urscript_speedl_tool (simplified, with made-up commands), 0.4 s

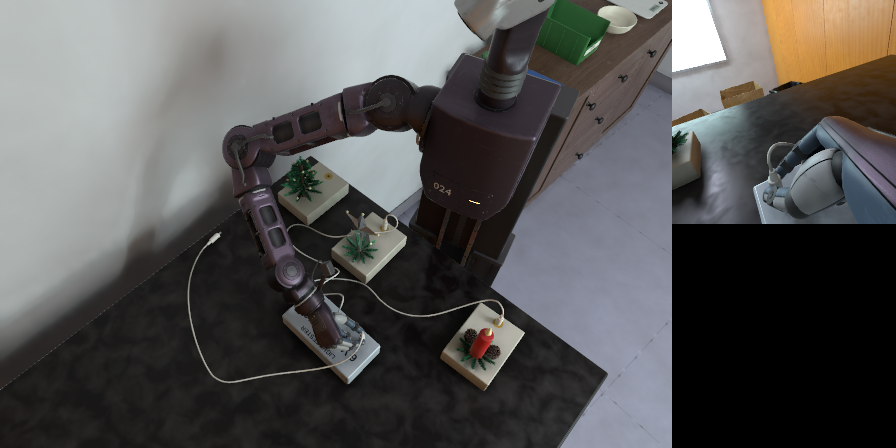R 48 999 414, 78 63 3, 5 -1 -100, 3, tips 13 26 105, 13 47 105, 6 37 56, -8 35 50, -18 34 45. Base. Camera 2071, 0 82 57, 100 0 0

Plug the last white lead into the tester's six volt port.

speedl(in_tool([-0.004, 0.001, 0.002, 0.00, 0.00, 0.00]), a=5)
rq_move(255)
set_thumb([-0.003, 0.002, 0.001])
set_index([0.000, 0.000, 0.000])
set_middle([0.000, 0.000, 0.000])
set_ring([0.000, 0.000, 0.000])
set_little([0.000, 0.000, 0.000])
set_base([0.000, 0.000, 0.000])
